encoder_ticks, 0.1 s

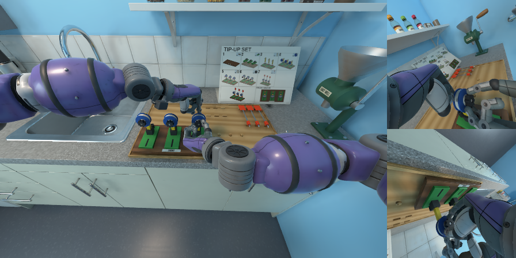R joints 94 39 -94 135 -1 -68 -42, 494 -3 123, 100 1 4, 2 77 -64, 21, tips 15 28 125, 24 64 126, 6 64 125, -10 40 66. L joints 117 44 -96 107 77 -29 22, 541 1 144, 15 -32 -93, -61 72 -34, 0, tips 21 -44 80, 17 -50 125, 6 -44 74, -10 -40 66. Torso joints 446. Base. Head 2 44. Camera 161 3 425, 72 3 -69, 4 -100 0
3123,2487,973,3580,2040,1275,1567,21,15,28,125,24,64,126,6,64,125,-10,40,66,3379,2551,958,3266,2925,1715,2303,0,21,-44,80,17,-50,125,6,-44,74,-10,-40,66,446,0,0,2048,2071,2548

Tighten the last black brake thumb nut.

3094,2505,991,3578,2005,1317,1615,5,16,37,122,23,60,124,6,61,124,-10,40,63,3374,2546,953,3261,2921,1714,2303,0,22,-44,81,16,-55,126,6,-44,75,-10,-41,66,446,0,0,2048,2071,2548
